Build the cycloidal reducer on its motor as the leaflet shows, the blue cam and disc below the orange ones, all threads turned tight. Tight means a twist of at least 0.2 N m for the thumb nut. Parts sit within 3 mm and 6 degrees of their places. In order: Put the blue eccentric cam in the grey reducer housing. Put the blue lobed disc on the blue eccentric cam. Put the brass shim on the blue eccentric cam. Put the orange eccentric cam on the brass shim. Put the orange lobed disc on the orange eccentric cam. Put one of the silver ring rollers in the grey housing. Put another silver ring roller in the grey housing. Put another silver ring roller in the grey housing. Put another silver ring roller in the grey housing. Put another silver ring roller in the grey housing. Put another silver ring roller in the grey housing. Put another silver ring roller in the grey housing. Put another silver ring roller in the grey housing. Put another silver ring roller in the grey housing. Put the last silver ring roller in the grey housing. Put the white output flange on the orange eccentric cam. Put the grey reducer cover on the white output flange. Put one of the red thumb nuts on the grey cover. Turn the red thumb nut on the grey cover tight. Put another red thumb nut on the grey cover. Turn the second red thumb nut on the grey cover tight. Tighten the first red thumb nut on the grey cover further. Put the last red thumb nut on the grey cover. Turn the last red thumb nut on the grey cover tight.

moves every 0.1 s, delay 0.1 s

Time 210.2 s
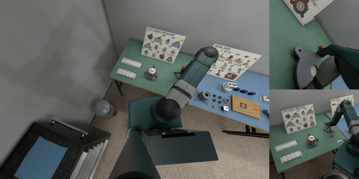C569 R638728383518598492541500591096t516483620i522611622m504610624e598596332

R498486500
R494482500500499500500
R481476500500497500500
R468472500500495500500t498509502i499490503
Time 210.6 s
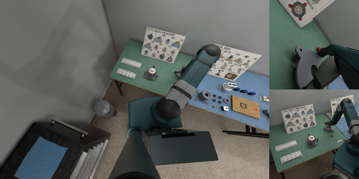C569 R637724383518598492541500591096t517483621i521611622m504610624e596591332

R457470500500493500500
R451472499500492500500
R449473500500491500500
R448473500499491501500
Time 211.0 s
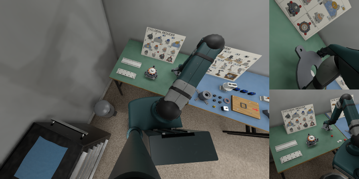C569 R622712383520598494533499595096t516483621i521610622m504610624e588578332

R447473500499491501500
R447473500500490501500t497509501
R446476500500489500500
R444480500499489500500
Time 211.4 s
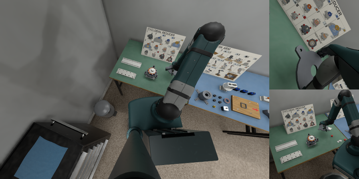C569 R601701383520598497520499598096t516484621i521610621m504610624e576565331

R442486500499488501500
R441491500500487501500
R440495500500487500500
R440498501500486501500
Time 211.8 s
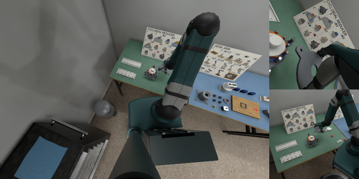C569 R579695383520598500503500600096t515484620i521611621m504611624e564558330

R442500500499487501500
R446501500500488501500
R460506500500491500500
R476510500500494500500
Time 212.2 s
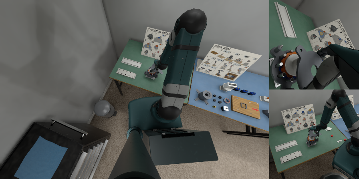C569 R557694382520598503485500599096t515484620i521611621m504611624e552556331

R489509501t498507502m502490502
hold
hold
hold
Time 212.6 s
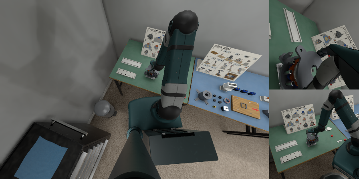C569 R550697383520598504480500598096t515483620i521610622m505610624e548559334

hold
hold
R499501500
R498503500500499499500
R497504500499498499500
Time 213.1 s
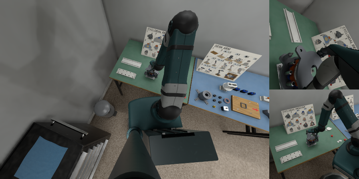C569 R550697383520598504480500598096t515483620i521610622m505610624e548559334

R498505500499498499500
R498505500500498499500
R499505500
R500504500
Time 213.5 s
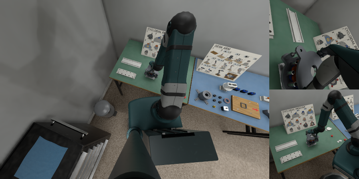C569 R549699383521598504477501597096t515483620i521610622m505610624e548561335

R500504500
R500504500
R500505500
R500505500
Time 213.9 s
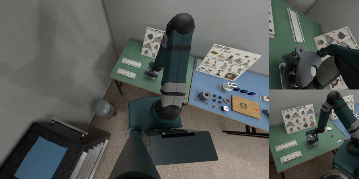C569 R549701383521598504477501597096t515483620i521610622m505610624e548562336

R500505500
R500505500
R500506500
R500506500
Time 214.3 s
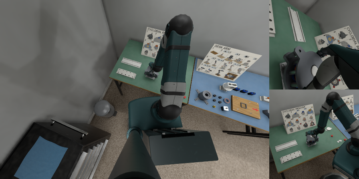C569 R549703383521598504477501597096t515483620i521610622m505610624e548564338

R500506500t500508501m500491501
R500505500
R500504500
hold
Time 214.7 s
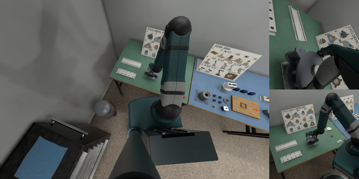C569 R549706383521598504477501597096t516483620i521610622m504610624e548566339

hold
Rt498507502i499491503m501492502
Rt499503501i499496502m501496501
Rt500500499i500501500m500501500
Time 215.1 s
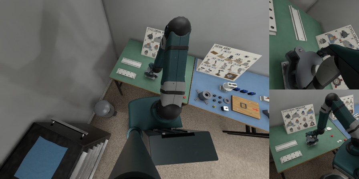C569 R549706383521598504477501597096t516483620i521610622m504610624e548567340

Rt500498498i500502498m500502498
Rt500496498i500503497m500504497
Rt501490495i500510492m500511491
Rt500490494i500511492m500512491
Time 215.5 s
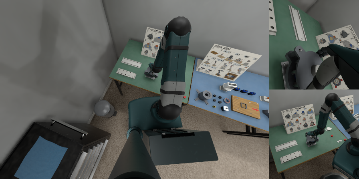C569 R549706383521598504477501597096t516479618i521613619m504613622e548567340

Rt501494496i500507495m500508494
Rt498498498
hold
R500500499
hold
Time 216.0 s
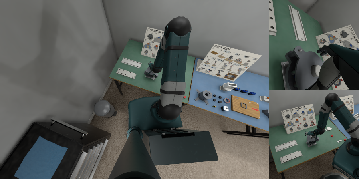C569 R549706383521598504477501597096t516471613i521622613m504623614e548567340

R500499500
R500497500
R500494500
R500490500
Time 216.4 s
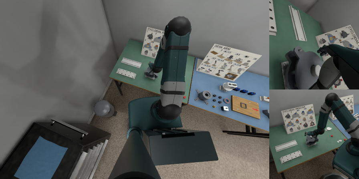C569 R549706383521598504477501597096t515471613i521622613m504623614e548566339

R500485500
R500482500
R500482499
R500486500
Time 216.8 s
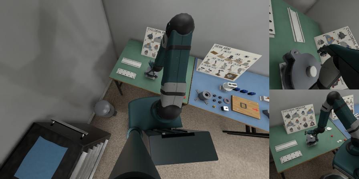C569 R549700383521598504477501597096t515471613i521622613m504623614e548562336

hold
hold
hold
hold
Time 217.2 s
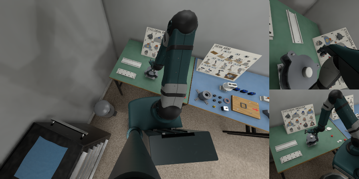C569 R549697383521598504477501597096t515471613i521622613m504623614e547559334

Rt500501500i500499501
Rt500504503i500495505m500497503
Rt502509506i500490508m500492506
Rt501514508i500488508m500489508
Rt499513507i500487507m500487508
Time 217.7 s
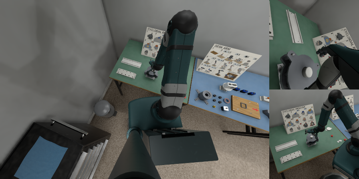C569 R549697383521598504477501597096t516477617i521616619m504618619e547559334

Rt501509505i500492504
Rt501504502i500496502m500494503
Rt500501501
Rt499503501i500499501m500498501
R503497499500501500500t499512501i500488501m500488500
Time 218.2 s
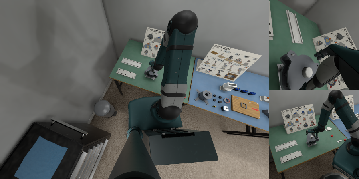C569 R549697383521598504477501597096t516487623i521606624m504607625e547559334

R509493497500503501500t499512501i500486501
R521491492500508502500t499513500i500487500m500489499
R534493486499513503500t500511500i500488500m500488500
R545495482500517504500t500513500i500488500m500488500
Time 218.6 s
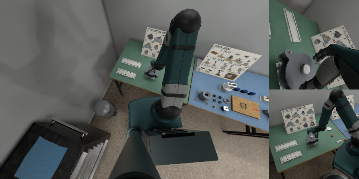C569 R553695381520598503482500598078t515500624i521592625m504595625e550556332

R550498480500519504500t500513500i500487500m500488500
R551500480500519504500t500512500i500489500m500488500
R551501480501519504500t500509500i500495500m500490500
R551505480501519503500t500502500i500497500m500495500
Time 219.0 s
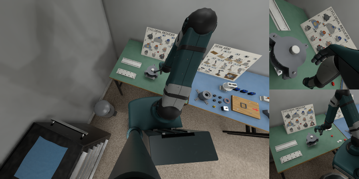C569 R571694374514599499507500600048t515515624i521576625m504580625e561555328

R552511479501520503500t500502500m500497500
R552517479501520504500t500502500i500496500
R551522479501520504500t501511498i500491499m500496499
R551524479502519503500t500504500i500497500m500498500
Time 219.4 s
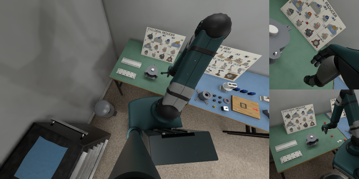C569 R590698366508600497534500594039t515520624i521573625m504574625e574558326

R552525478502519503500t500498500i500503500m500501500
R551525478502519503500
R548526479502518503500m500501500
R537524483502513502500t500499500
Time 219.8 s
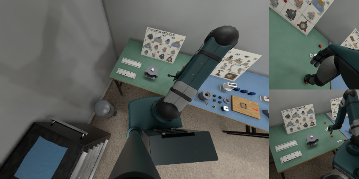C569 R610707358502600498558500581036t515522624i521572625m504573625e589567325

R522522490501507500500
R509515495501503500500
R503507498
R502501499
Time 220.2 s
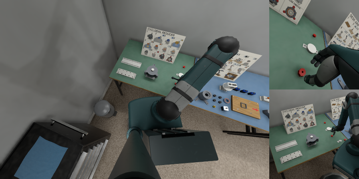C569 R620716353500600500569500573038t515521624i521573625m504573625e597576324

hold
hold
R499504501500499500500
R497510502
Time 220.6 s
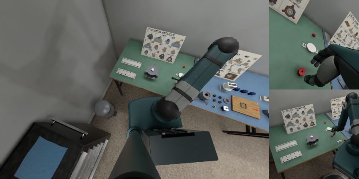C569 R620716353500600500569500572038t515521624i521573625m504573625e598576324

R496517504500498500500
R496523504
R497524503
R498520501
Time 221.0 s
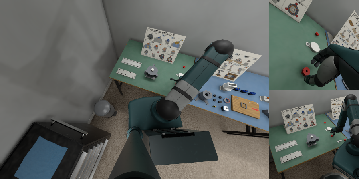C569 R619723354500600500567500574038t515521624i521573625m504573625e598582326

R499512501
R499506500
R500501500
hold
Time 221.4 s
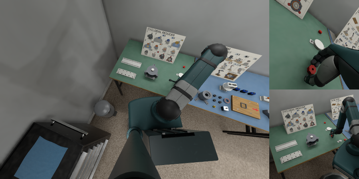C569 R618729355500600500567500574038t515521624i521573625m504573625e599588328

Rt500501500i500499500m500499500
Rt500505500i500496500m500495500
hold
Rt500504500i500496500m500495500
Rt500504500i500496500m500495500
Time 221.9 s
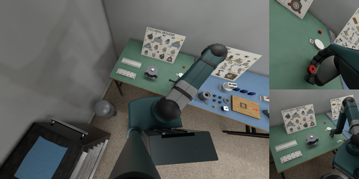C569 R619729355500600500567500574031t515524624i521570625m504569625e599588328

Ri500496500m500495500
Rt500503500i500496500m500495500
Rt500504500i500496500m500495500
Rt500499500i500495500m500499500
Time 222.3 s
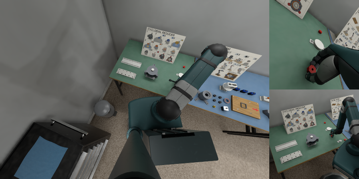C569 R619729355500600500567500574022t515527624i521565625m504564625e599588328

Ri500495500m500501500
Rt500502500i500499500m500498500
Rt500508498i500499499m500497499
Rt501511498i500498499m500496499
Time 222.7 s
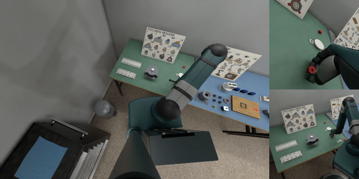C569 R619728355500600500567500574021t515526625i521562626m504563626e599588328

Rt500508498m500497499
Ri500496499
R500498500t500507498
R500494500m500496498
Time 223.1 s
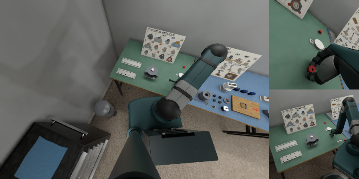C569 R619729355500600500567500574019t516529624i521563625m504563626e599588328

R499489501500499500500
R498485502t500508498
R490480508500497500500
R479475516500493500500
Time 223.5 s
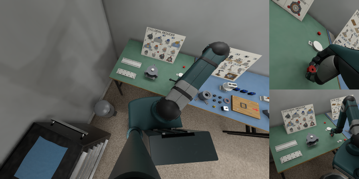C569 R618725355500600500567500574019t515529624i521562625m504562625e598584327

R468473524500490500500
R462474529500488500500i499495498
R459476532500487500500t501510498
R458476533500487500500m501495498
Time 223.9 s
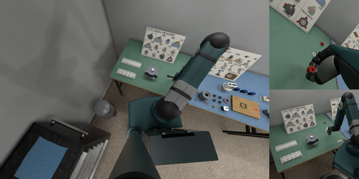C569 R607714363501600500557500582018t515529624i521562625m504562625e588574330

R458476532500488501500
R457476533500488501500
R457477533500488501500
R457476533500488500500
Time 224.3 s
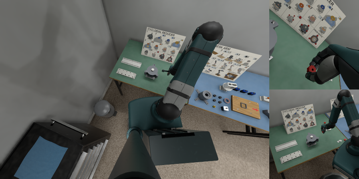C569 R591705376500600500542500591018t516529624i521562625m504562625e575566332

R457477533500488500500
R456479533500489500500
R456483533500489501500
R457489532500490501500
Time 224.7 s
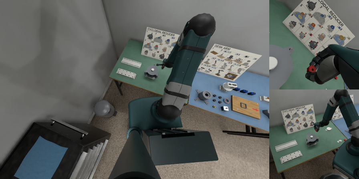C569 R574695389501600500526500597018t516529624i521562625m504562625e562560332

R465498526500492500500
R477507516500495500500
R489509507
R495505503
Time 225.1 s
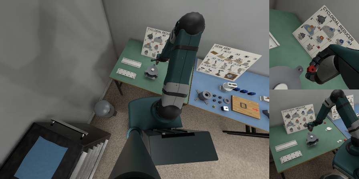C569 R561694399500600499514501599018t516529624i521562625m504562625e555561335

R498501501501500500500
hold
hold
hold
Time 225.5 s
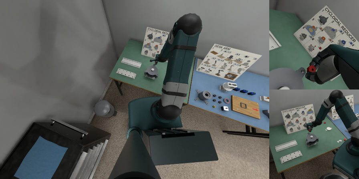C569 R560695400500600500514500599018t516529624i521562625m504562625e554562336

R499501500
R497502499499499500500
R495503499499498499500
R495503500499498499500
R496504500500498499500
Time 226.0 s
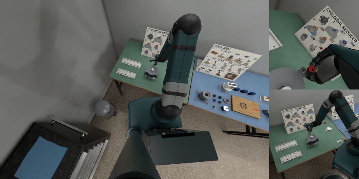C569 R559696400501600499513501599018t516529624i521562625m504562625e554563336

R496504500500498500500
R496504499499499500500
R497504500499499500500t499510498i500495499
R499504500
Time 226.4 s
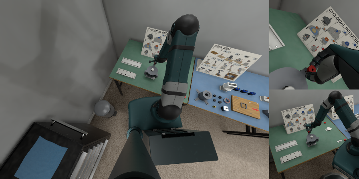C569 R557698400501600499510501599018t516529624i521562625m504562625e553564337

R500504500
R500504500
R500504500
R500504500
